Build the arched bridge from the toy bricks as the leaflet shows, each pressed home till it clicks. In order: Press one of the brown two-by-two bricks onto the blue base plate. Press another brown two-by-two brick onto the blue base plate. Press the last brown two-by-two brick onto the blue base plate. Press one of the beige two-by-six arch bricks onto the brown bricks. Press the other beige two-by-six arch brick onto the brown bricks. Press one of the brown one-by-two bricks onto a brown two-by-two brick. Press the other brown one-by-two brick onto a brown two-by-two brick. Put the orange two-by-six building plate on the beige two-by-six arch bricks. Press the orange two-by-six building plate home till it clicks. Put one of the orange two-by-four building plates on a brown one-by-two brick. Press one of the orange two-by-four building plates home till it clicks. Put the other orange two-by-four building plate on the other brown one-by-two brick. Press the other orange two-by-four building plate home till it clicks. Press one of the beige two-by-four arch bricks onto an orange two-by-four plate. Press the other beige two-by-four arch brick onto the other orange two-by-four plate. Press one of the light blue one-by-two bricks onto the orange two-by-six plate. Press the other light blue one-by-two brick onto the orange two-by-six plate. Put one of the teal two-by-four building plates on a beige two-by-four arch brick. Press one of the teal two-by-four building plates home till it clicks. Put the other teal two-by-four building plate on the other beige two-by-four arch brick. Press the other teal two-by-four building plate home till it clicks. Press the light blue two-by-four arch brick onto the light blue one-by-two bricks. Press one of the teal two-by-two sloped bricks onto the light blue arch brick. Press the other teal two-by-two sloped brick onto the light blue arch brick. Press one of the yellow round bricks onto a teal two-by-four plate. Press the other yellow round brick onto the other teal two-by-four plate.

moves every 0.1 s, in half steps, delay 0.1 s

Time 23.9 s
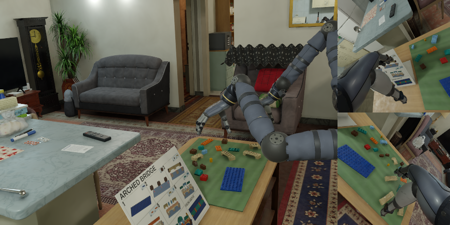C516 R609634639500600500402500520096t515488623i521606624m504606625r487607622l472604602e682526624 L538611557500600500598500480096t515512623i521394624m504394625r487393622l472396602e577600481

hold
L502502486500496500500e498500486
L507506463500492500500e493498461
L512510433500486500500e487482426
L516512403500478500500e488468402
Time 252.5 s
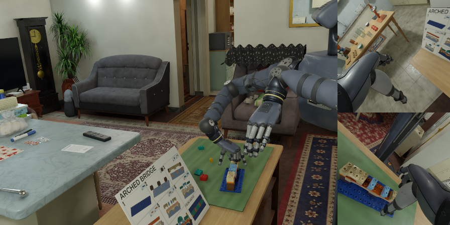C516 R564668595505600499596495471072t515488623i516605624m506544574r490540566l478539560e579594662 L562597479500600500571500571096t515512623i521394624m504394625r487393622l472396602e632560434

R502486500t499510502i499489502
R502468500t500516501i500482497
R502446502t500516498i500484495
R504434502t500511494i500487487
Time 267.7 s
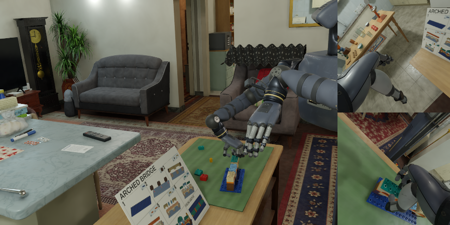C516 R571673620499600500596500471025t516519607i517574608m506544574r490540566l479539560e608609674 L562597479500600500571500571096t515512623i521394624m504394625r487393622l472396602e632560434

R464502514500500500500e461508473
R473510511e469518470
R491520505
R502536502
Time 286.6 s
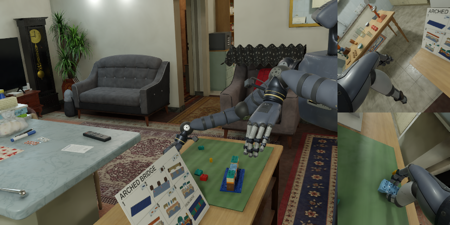C516 R493688631496600497417496445026t515525624i524565625m506566625r490540558l479540553e593621652 L562597479500600500571500571096t515512623i521394624m504394625r487393622l472396602e632560434

R550468484500460500500r500501499l500501498
R563464477500448500500
R572462474500440500500
R576462473498434498500r499501499
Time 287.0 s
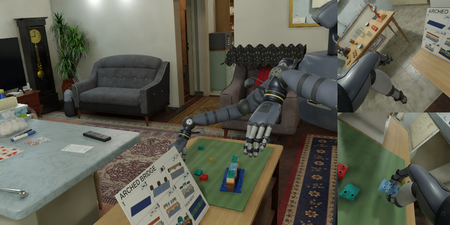C516 R504680626497600497439496421026t515525624i524565625m506566625r490541557l478541551e597620658 L562597479500600500571500571096t515512623i521394624m504394625r487393622l472396602e632560434

R580466471498432498500
R580468469500432498500
R580472469500432498500
R580476471498430498500
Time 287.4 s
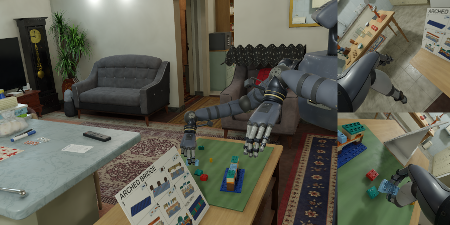C516 R520672619499600496485496401026t515525624i524565625m506566625r490542556l478541551e600616664 L562597479500600500571500571096t515512623i521394624m504394625r487393622l472396602e632560434

R580480471500430498500
R578482469500432498500
R580486469500432498500
R580490471500432498500
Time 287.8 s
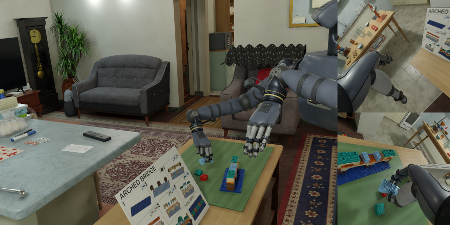C516 R537668613502600497536496407026t515525624i524565625m506566625r490542556l478541551e599614665 L562597479500600500571500571096t515512623i521394624m504394625r487393622l472396602e632560434

R578494471500432498500
R578496469500432498500
R574500471500436500500e473508471
R568504474500442500500e466496478
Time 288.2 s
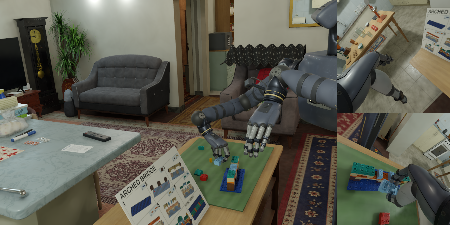C516 R554666606503600499578497437026t515525624i524565625m506566625r490542556l478541551e598614664 L562597479500600500571500571096t515512623i521394624m504394625r487393622l472396602e632560434

R555506478500452498500e466496478
R542506485500464498500e471502476
R529504489500476500500e477502477
R519504496500486500500e480502481
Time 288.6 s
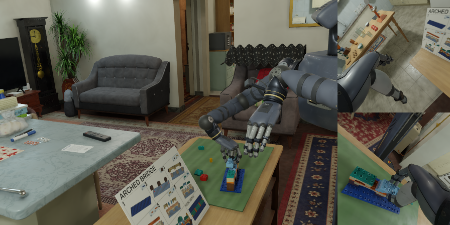C516 R564667601504600500594497466026t515525624i524565625m506565625r490542556l478541551e594612663 L562597479500600500571500571096t515512623i521394624m504394625r487393622l472396602e632560434

R510504499e482504482
hold
hold
hold
R504502500500502498500
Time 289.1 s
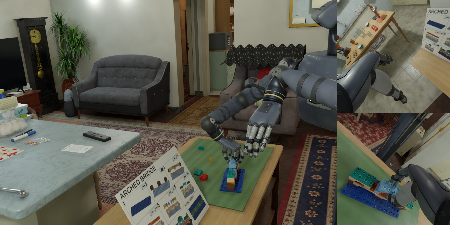C516 R566668601504600500595496470026t515525624i524565625m506565625r490542556l478541551e593611663 L562597479500600500571500571096t515512623i521394624m504394625r487393622l472396602e632560434

R504506500
R504508502500500498500
R504510502
R502510500
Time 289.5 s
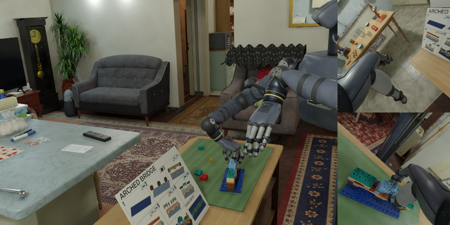C516 R566668601505600501595495469026t515525624i524565625m506565625r490542556l478541551e593611663 L562597479500600500571500571096t515512623i521394624m504394625r487393622l472396602e632560434

R502510500
hold
hold
hold
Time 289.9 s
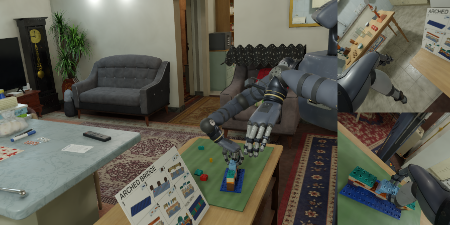C516 R566670601506600501595495469026t515525624i524565625m506565625r490542556l478541551e593612662 L562597479500600500571500571096t515512623i521394624m504394625r487393622l472396602e632560434

R502514500
R504522500
R504520502
hold
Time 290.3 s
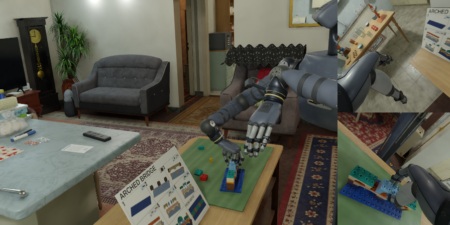C516 R566671601505600501595495469025t515524624i524565625m506565625r490542556l478541551e593612662 L562597479500600500571500571096t515512623i521394624m504394625r487393622l472396602e632560434

hold
R502508502t503525492i498488496m500490496r500501499
R502504502t501509498i499496499m500496499r500501500
R502504502t500499500i500501500m500501500r500499500
Rt500498500i500502500m500502500r500499500
